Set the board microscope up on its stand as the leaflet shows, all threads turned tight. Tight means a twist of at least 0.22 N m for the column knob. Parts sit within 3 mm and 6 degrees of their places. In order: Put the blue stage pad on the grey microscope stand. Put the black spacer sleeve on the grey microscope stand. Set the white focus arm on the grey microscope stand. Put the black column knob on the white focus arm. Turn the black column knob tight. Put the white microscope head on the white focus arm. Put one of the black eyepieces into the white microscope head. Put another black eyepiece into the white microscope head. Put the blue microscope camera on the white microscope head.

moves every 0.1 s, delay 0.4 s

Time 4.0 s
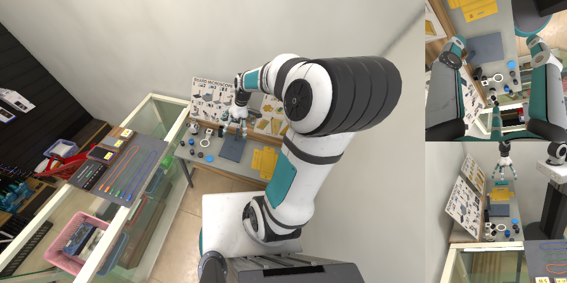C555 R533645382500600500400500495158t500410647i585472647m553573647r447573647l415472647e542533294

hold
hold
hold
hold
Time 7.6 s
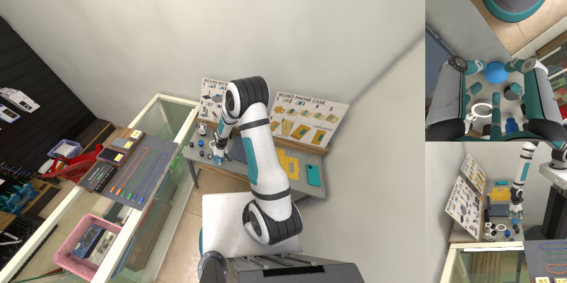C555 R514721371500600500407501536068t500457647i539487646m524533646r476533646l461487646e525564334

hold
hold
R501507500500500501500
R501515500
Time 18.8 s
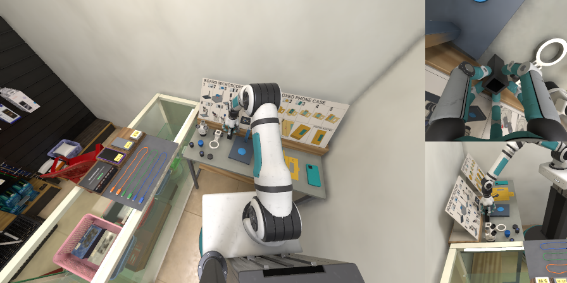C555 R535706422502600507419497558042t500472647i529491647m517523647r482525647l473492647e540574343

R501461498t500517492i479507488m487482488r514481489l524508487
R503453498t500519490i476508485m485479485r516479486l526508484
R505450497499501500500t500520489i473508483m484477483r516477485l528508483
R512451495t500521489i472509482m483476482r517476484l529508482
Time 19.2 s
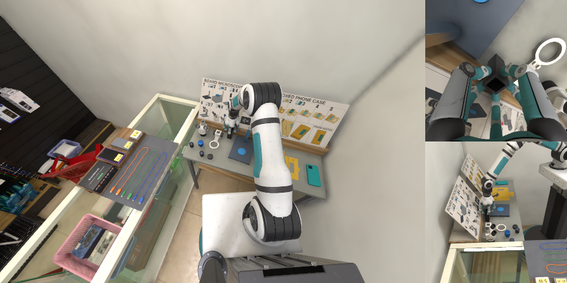C555 R535704422502600507419497558039t500472647i525492648m514520647r482524647l475492648e540572342

R519453492498501500500m484476482
R527456489498502500500r517477484
R532460487498503501500l528507482
R535463486497503501500
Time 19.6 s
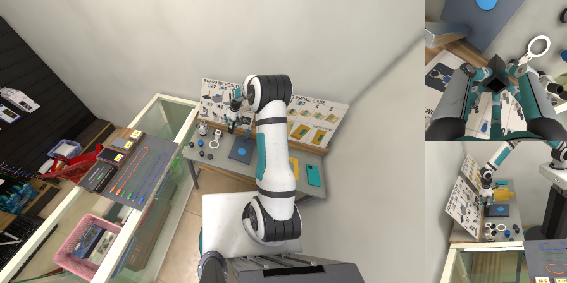C555 R536682422502600507419497559035t500475646i524492646m513519646r484522646l478494646e542559333

R535464487497502501500
R532467487498502500500
R529472488498503500500
R524485490498502500500
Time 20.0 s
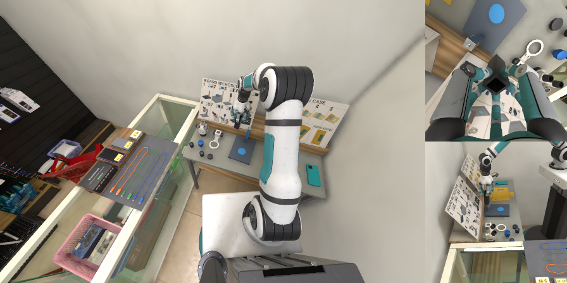C555 R546666418501600505421498561034t500475646i524493646m513519646r484522646l478494646e546552326

R518501493498501500500
R510511495
R504514497
R501510498
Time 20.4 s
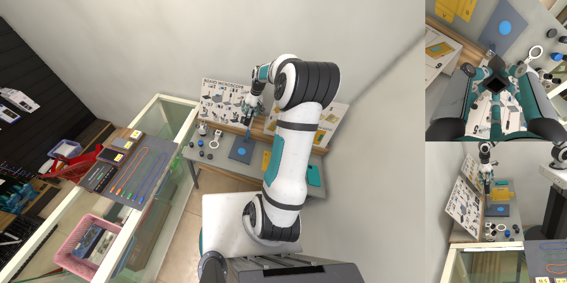C555 R560652412501600502423499564034t500475646i524493646m513519646r484522646l478494646e551546319

hold
Rm485476483r518477484l528506482
hold
hold
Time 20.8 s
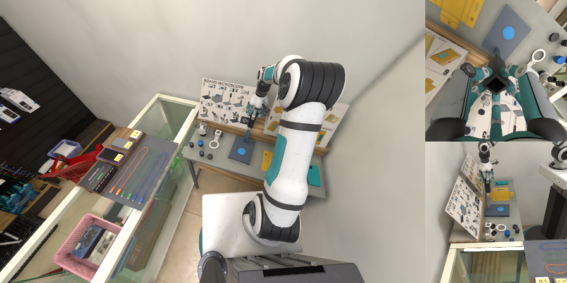C555 R565656410500600500424501565034t500475646i524493646m513519646r484522646l478494646e553547320

R500501500501496500500
R500503501502491500500
R499505501502490500500
R499506500501493500500
R500507499500496500500
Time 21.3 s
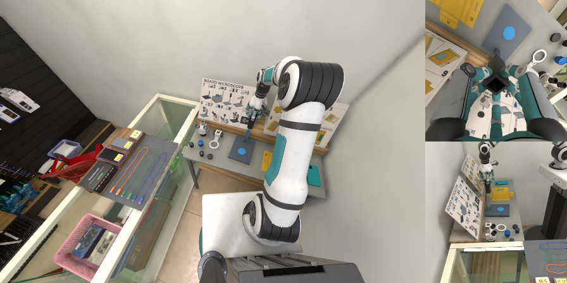C555 R565657410501600500424501565034t500475646i524492646m513519646r484522646l478493646e553547320

R501508499
R501507499
R501506499
R501506499
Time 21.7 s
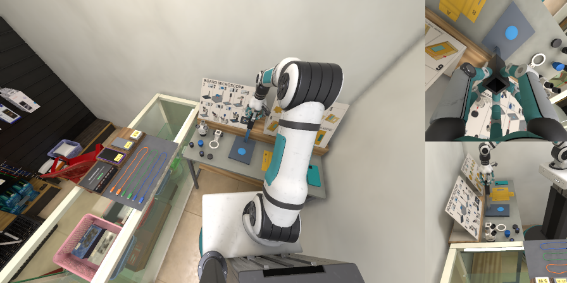C555 R564659411501600502416499555034t500475646i524492646m513519646r484522646l478493646e553547321

R500506498
R500504499
Rt501521488m486476483r517477484l528505483
hold
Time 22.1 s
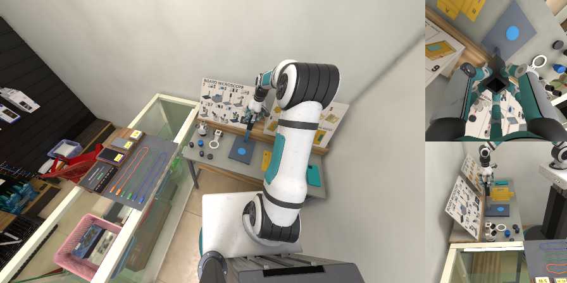C555 R564663411501600502416500554034t500475646i524492646m513519646r484522646l478493646e553549322

hold
R501506498
R501514498
R501523499
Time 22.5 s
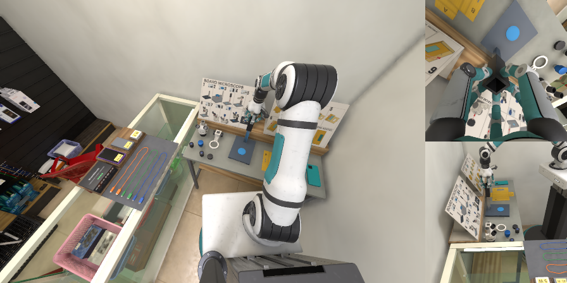C555 R564665411501600502416500554034t500475646i524492646m513519646r484522646l478493646e553549323

R500529500
R500532499
R501532498
R501532498
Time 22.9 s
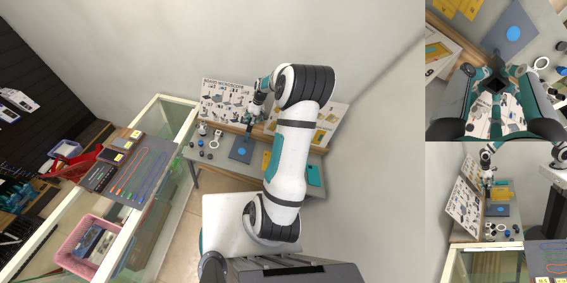C555 R564669411501600502416500554034t500475646i524492646m513519646r484522646l478493646e553550325

R501532499
R500531499
R500529499
R500523499
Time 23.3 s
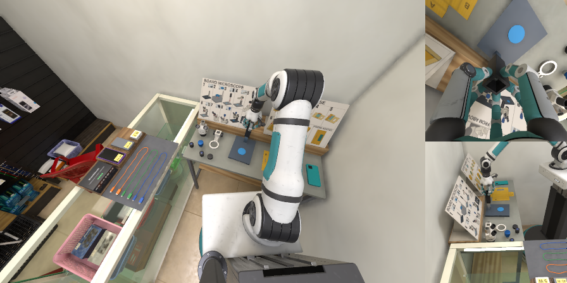C555 R564684411501600501416500554034t500475646i524492646m513519646r484522646l478493646e554556330

R501516499
R501510499
R501507499
R500503499
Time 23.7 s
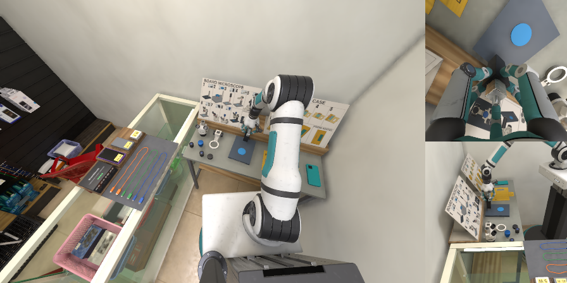C555 R564697411501600501416500554034t500475646i524492646m513519646r484522646l478493646e555563336

hold
hold
Rt500511495i485505493m493487493r509488494l515502493
Rt500499500i499500500m500499500r500499500l501500500
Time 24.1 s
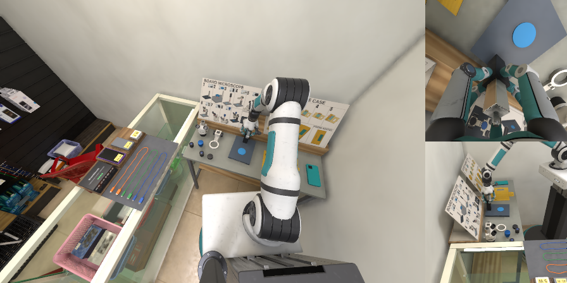C555 R564702411501600502416500554034t500475646i524492646m513519646r484522646l478493646e555567339

Ri501500500m500501500r500501500l499500500
Rr500501500
Rt500500499m500500499r500501499l500500499
Rt500499500i500500499m501500500l500500499
R501493498t500495500i504499500m503504500r497504500l496498500
R501484498t500491500i509497500m508510500r494508500l488495500
R500471499t500488500i512496500m509512500r492510501l486495500
R500462499t500488500i512496500m509511500r492510500l486495500
R500458499t500489500i511496500m507510500r493509500l488496500
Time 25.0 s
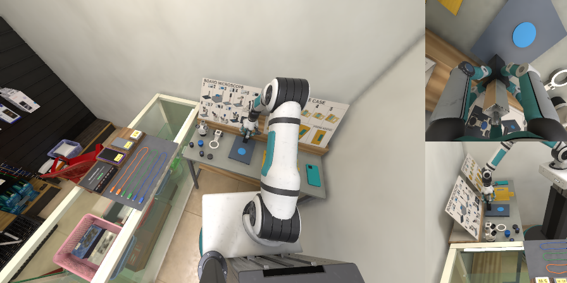C555 R564702411501600502416500554039t500472646i526492647m514521646r483524646l476493646e555567339

R500460499t500489500i511496500m507509500r493509500l489496500
R498468499t500491500i509497500m506508500r494508500l491497500
R494479499r496505500
R485493497500501500500r499502500
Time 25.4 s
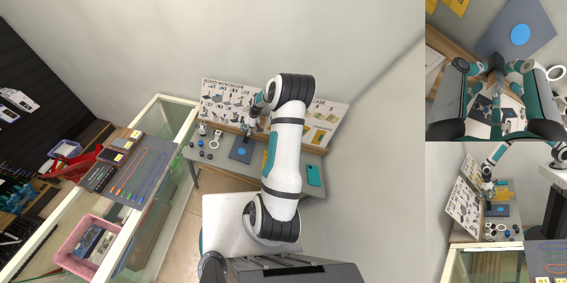C555 R564691411501600502416499554064t500460646i537488646m523531646r476533646l463488646e554560334

R474504496500502500500
R463511495500503500500r500499500
R456514494500504501500i501500500
R453515493499505501500
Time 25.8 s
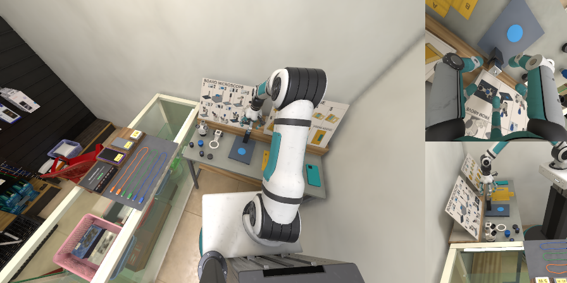C555 R563677411501600502416499554087t500449646i548485647m530541646r469542646l452484646e553554328

R452516493499505500500
R452516494500504500500
R453515494500504501500
R454515493500504501500
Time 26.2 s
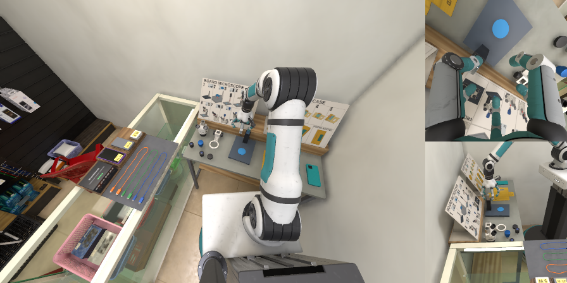C555 R548681409501600502418499557088t500448646i549484647m530542646r469542646l451484646e547554329

R454516494500504501500
R458521494500503501500
R465527495500503501500
R476533496
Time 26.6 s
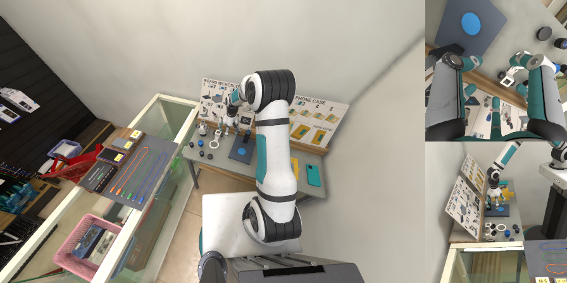C555 R527689407501600501422500563088t500448646i549484646m530542646r469542646l451484646e537557331

R486535497500501501500
R494527498
R499518498
R500508499
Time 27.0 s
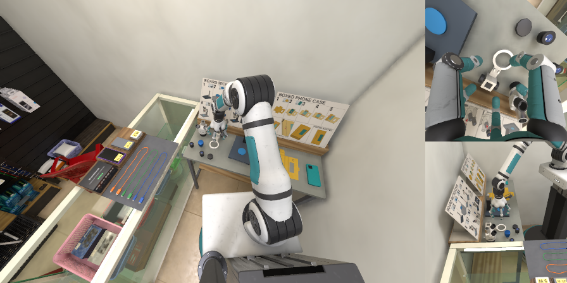C555 R509698405500600500426500567088t500448646i549484646m530542646r469542646l451484646e528563335

hold
hold
hold
R502505499500501500500
